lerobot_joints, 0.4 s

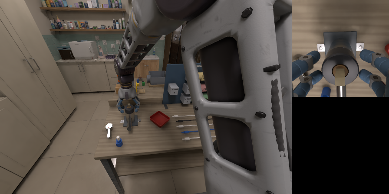R joints -27 23 104 0 52 116, 774 237 110, 0 0 -100, 0 -100 0, 62, tips 18 -39 147, 18 39 147, -18 39 147, -18 -39 147. Torso joints 343. Camera 322 181 493, 82 -8 -56, -10 -100 0
{"j1.pos": -26.7, "j2.pos": 23.0, "j3.pos": 104.5, "j4.pos": 0.2, "j5.pos": 52.3, "j6.pos": 116.4, "grip.pos": 49, "thumb_x.pos": 18.4, "thumb_y.pos": -39.2, "thumb_z.pos": 146.7, "index_x.pos": 18.4, "index_y.pos": 39.0, "index_z.pos": 146.7, "middle_x.pos": -18.4, "middle_y.pos": 39.0, "middle_z.pos": 146.5, "ring_x.pos": -18.4, "ring_y.pos": -38.8, "ring_z.pos": 146.8, "t1.pos": 342.7}

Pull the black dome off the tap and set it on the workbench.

{"j1.pos": -26.7, "j2.pos": 23.0, "j3.pos": 104.5, "j4.pos": 0.2, "j5.pos": 52.3, "j6.pos": 116.4, "grip.pos": 29, "thumb_x.pos": 18.4, "thumb_y.pos": -25.1, "thumb_z.pos": 146.7, "index_x.pos": 18.4, "index_y.pos": 24.8, "index_z.pos": 146.7, "middle_x.pos": -18.4, "middle_y.pos": 24.8, "middle_z.pos": 146.6, "ring_x.pos": -18.4, "ring_y.pos": -24.6, "ring_z.pos": 146.8, "t1.pos": 342.7}
